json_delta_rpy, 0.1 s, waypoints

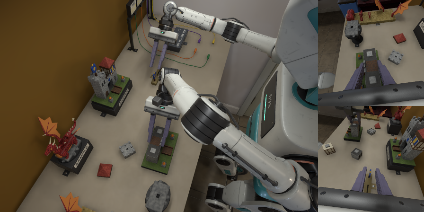R 591 -226 951, 4 72 -70, 100 -4 1, 29. L 466 127 934, 0 58 -82, 100 2 1, 44. Base. Camera 349 446 1715, 17 -51 -84, -95 -31 0

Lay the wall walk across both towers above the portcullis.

{"right": {"position": {"x": 0.2, "y": 0.2, "z": -0.4}, "rotation": {"roll": 0.0, "pitch": 0.1, "yaw": 0.0}}, "left": {"position": {"x": 0.0, "y": 0.1, "z": -11.4}, "rotation": {"roll": -0.3, "pitch": 0.5, "yaw": 0.1}, "grip": 0.26}, "base": {"forward": 0.0, "left": 0.1, "turn_left": 0.0}}
